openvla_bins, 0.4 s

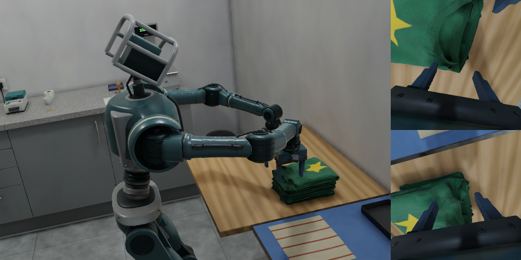R 361 173 1667, 9 87 49, -97 19 -16, 76. L 329 131 1779, 13 95 30, -97 18 -16, 74. Base. Camera 970, -11 -91 -39

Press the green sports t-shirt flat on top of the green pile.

132 118 123 126 128 130 120 132 117 123 128 127 130 120 128 128 128
